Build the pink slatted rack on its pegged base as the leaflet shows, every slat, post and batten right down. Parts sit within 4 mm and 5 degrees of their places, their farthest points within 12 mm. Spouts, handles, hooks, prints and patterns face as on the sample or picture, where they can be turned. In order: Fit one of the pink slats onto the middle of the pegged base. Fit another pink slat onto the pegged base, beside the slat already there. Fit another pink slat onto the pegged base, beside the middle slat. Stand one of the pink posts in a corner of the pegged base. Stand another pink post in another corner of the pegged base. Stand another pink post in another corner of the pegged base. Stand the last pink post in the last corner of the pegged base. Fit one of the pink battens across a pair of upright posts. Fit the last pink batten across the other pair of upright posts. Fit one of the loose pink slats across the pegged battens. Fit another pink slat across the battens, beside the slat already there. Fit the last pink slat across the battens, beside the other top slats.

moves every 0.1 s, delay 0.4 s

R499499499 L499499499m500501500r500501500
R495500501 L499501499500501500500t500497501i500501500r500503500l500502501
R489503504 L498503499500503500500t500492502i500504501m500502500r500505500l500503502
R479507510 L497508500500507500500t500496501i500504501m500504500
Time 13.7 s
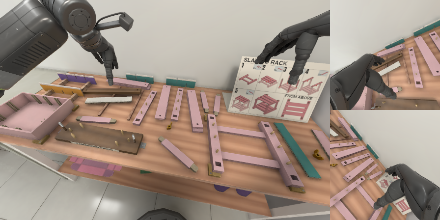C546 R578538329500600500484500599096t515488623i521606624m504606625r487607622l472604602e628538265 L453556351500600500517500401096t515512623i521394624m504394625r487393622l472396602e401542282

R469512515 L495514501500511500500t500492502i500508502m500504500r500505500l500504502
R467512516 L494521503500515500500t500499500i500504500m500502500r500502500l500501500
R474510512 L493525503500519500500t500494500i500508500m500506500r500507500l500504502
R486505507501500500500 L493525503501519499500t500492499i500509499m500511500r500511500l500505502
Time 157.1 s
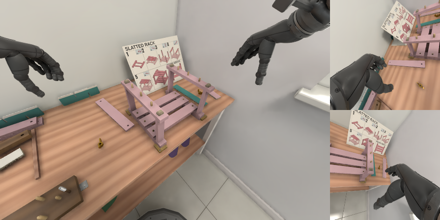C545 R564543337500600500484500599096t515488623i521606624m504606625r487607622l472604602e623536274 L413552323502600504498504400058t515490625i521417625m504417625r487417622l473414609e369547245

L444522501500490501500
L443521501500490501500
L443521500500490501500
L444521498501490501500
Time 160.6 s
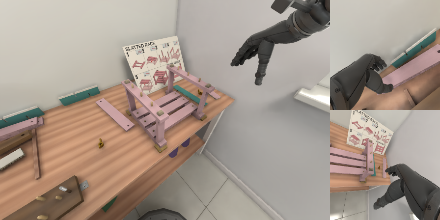C545 R564544337500600500484500599096t515488623i521606624m504606625r487607622l472604602e623536274 L310601313498600503559503419058t515490625i521417625m504417625r487417622l473414609e364558224

L501517500
L501514500t500498500i500502500m500502500r500502500l500502500
L501509499m500501500
L500505499t501491499i500505500m500503500
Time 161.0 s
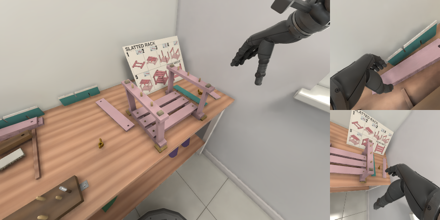C545 R564544337500600500484500599096t515488623i521606624m504606625r487607622l472604602e623536274 L310610313498600503559503419058t515490625i521417625m504417625r487417622l473414609e364560224

L500501499t500499500i500501500m500501500
L501500499
hold
Lt500496500i500505500m500505500r500505500l500504500
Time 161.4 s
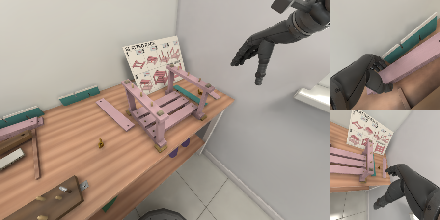C545 R564544337500600500484500599096t515488623i521606624m504606625r487607622l472604602e623536274 L310614313498600503559503419053t515487625i521419625m504418625r487418622l473416609e364562224

Li500505500
Li500505500m500505500r500505500l500504500
Lt500499500i500501500m500501500r500506500l500505500
Lt500491498i500504499m500502499l500506500
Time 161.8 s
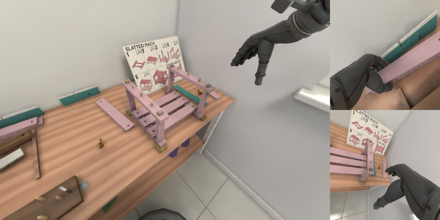C545 R564544337500600500484500599096t515488623i521606624m504606625r487607622l472604602e623536274 L310615313498600503559503419051t515487625i521421625m504420625r487419622l473417609e364562224

Lt501481497i500508499m500504499r501502499
Lt501475495i500511498m500505499r501503499
hold
Lt500476495i499514498m500508498l500502500
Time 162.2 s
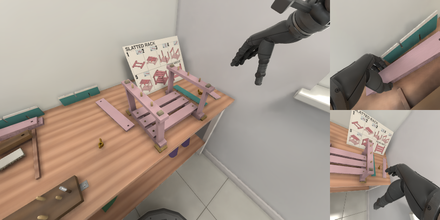C545 R564544337500600500484500599096t515488623i521606624m504606625r487607622l472604602e623536274 L310615313498600503559503419047t516486625i521424625m504424625r487425622l473424609e364562224

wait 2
L501494499
L502490498
L503482497
L505476496
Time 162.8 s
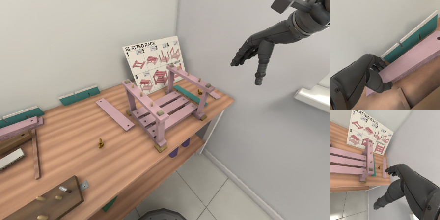C545 R564544337500600500484500599096t515488623i521606624m504606625r487607622l472604602e623536274 L310614313498600503559503419044t516483624i520424625m504424625r488424622l472428609e364562224

L509471497
L514469499
L525472506
L536475513500500499500
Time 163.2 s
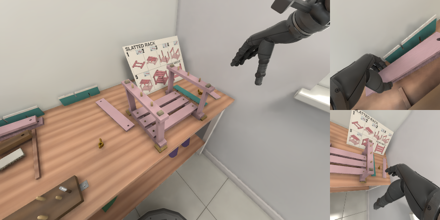C545 R564543337500600500484500599096t515488623i521606624m504606625r487607622l472604602e624536274 L311609312498600503559503419044t516483624i520424626m504424625r488425622l472428609e364560223

L547478519
L552479522500501499500e500494509
L554481524500501499500e501495513
L554481524
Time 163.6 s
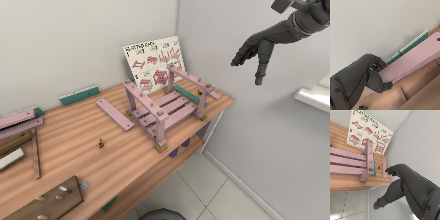C545 R564543337500600500484500599096t515488623i521606624m504606625r487607622l472604602e623536275 L320599314498600503559503419044t516483624i520424626m504424625r488425622l472428609e364558221

L555481524
L554480523500500499500
L554481523
L554481523
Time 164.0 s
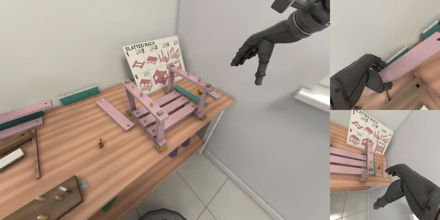C545 R564543337500600500484500599096t515488623i521606624m504606625r487607622l472604602e623536274 L343590325499600503559503419044t516483624i520424626m504424625r488425622l472428609e364556225

L554481523500500499500
L554480522
L555480522500500499500e514493536
L555481522500500499500
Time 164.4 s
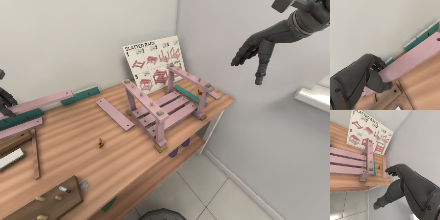C545 R564543337500600500484500599096t515488623i521606624m504606625r487607622l472604602e623536274 L364583334500600503559502419044t516483624i520424626m504424625r488425622l472428609e366556236

L554481522
L554481522
L554481522500499499500t499476495i501513498m501507499r500503499
L554481522e529487538
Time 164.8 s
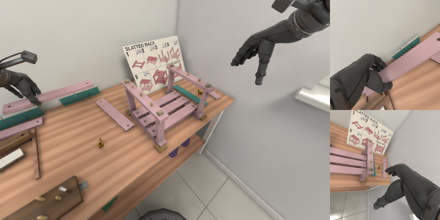C545 R564544337500600500484500599096t515488623i521606624m504606625r487607622l472604602e623536274 L386576343501600503559502419044t516483624i520424626m504424625r488425622l472428609e371554250

L554481522e532485537
L553481521e536484537
L554481521500500499500e539486535
L553481521500499499500e542484532
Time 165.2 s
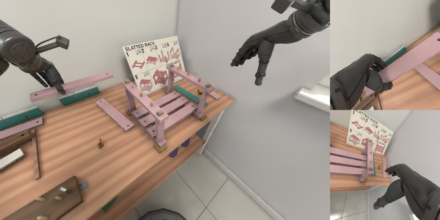C545 R564544337500600500484500599096t515488623i521606624m504606625r487607622l472604602e623536274 L407569352502600503560501420044t515483624i522424626m504424625r487424621l472428609e382551266

L553481521
L553483519
L556486514502500499500
L557490508
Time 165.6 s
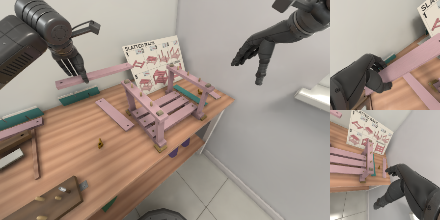C546 R564543337500600500484500599096t515488623i521606624m504606625r487607622l472604602e623536274 L426562360503600502560500420044t515483624i522424626m505424626r487424621l472428609e397544279

L558495501502500499500e540492515
L559498496502500500500e539493512
L560501493503500500500t501476495i499513497m500507498r500503500e537491509
L558502493e538489507
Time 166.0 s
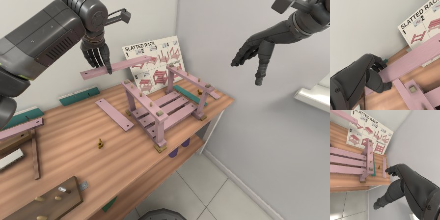C545 R564544337500600500484500599096t515488623i521606624m504606625r487607622l472604602e623536274 L448557366503600503561501420044t515483624i522424626m505424626r487424621l472428609e414540288

L550504494502500499500e535492506
L539506495
L524506496
L510506497
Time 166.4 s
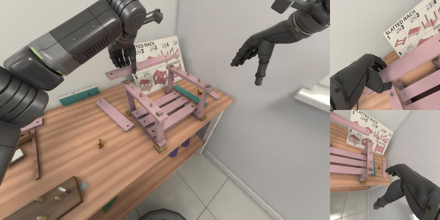C545 R564544337500600500484500599096t515488623i521606624m504606625r487607622l472604602e623536274 L472558365503600506561503421044t515483624i521425625m504424625r487424622l472428609e429536292

L502503498
hold
Lt502476495
hold
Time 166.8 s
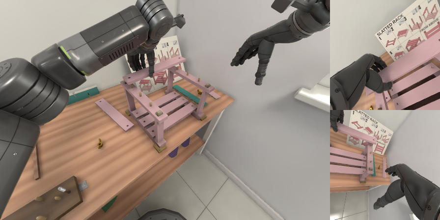C546 R563544337500600500484500599096t515488623i521606624m504606625r487607622l472604602e622536274 L483560364504600507561503421044t515483624i521425625m504424625r487424622l472428609e436536293

L499499499
hold
hold
L497500499
